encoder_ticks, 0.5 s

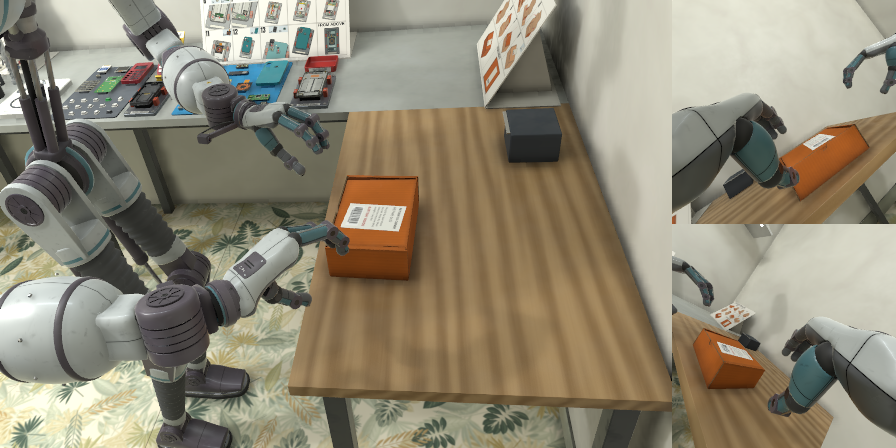R joints -7 33 11 109 108 -46 -75, 526 -305 899, 49 50 -72, 50 51 70, 80, tips 21 8 153, 30 108 154, 6 109 154. L joints -4 42 -39 127 -69 -25 92, 444 52 885, 68 -35 -65, -59 26 -76, 71, tips 21 -13 154, 30 -104 155, 6 -104 155. Torso joints 551. Base. Camera 718 -963 1531, -18 76 -62, 98 13 -11
1973,2421,2178,3285,3278,1519,1190,80,21,8,153,30,108,154,6,109,154,2001,2523,1603,3490,1261,1764,3092,71,21,-13,154,30,-104,155,6,-104,155,551,0,0,2048

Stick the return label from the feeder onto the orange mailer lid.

1973,2421,2179,3286,3278,1520,1191,81,21,8,153,30,109,154,6,109,154,2031,2687,1622,3558,1421,1780,3066,81,21,-7,154,30,-109,155,6,-109,155,551,0,0,2048
